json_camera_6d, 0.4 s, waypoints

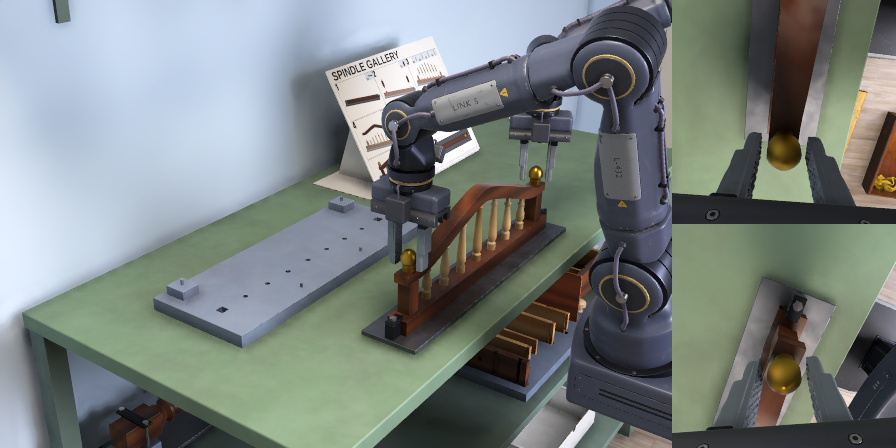R 378 -95 1633, 1 91 42, 98 7 -18, 36. L 111 53 1316, 1 91 42, 81 23 -54, 36. Base. Camera 725, -1 -91 -42
{"right": {"position": [0.378, -0.095, 1.633], "rotation": [0.190, -0.412, 0.891, 0.982, 0.071, -0.176], "gripper": 0.036}, "left": {"position": [0.111, 0.053, 1.316], "rotation": [0.585, -0.344, 0.735, 0.811, 0.233, -0.536], "gripper": 0.036}, "base": [0.000, 0.000, 0.000]}

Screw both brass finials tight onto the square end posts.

{"right": {"position": [0.378, -0.095, 1.634], "rotation": [-0.674, -0.302, 0.674, 0.739, -0.286, 0.610], "gripper": 0.036}, "left": {"position": [0.111, 0.053, 1.317], "rotation": [-0.309, -0.394, 0.866, 0.951, -0.140, 0.275], "gripper": 0.036}, "base": [0.000, 0.000, 0.000]}
